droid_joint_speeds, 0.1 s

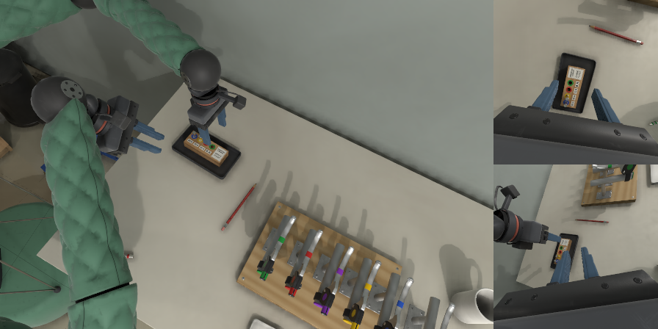R joints 101 46 -76 132 -115 108 -70, 655 -165 238, 67 -20 -72, -46 -86 -20, 22. L joints 97 18 -84 89 93 -88 18, 814 -113 137, 11 -15 -98, -80 -60 0, 64. Torso joints 454. Camera 641 -571 876, 26 40 -88, 92 -37 10

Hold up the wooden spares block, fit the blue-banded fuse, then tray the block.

done
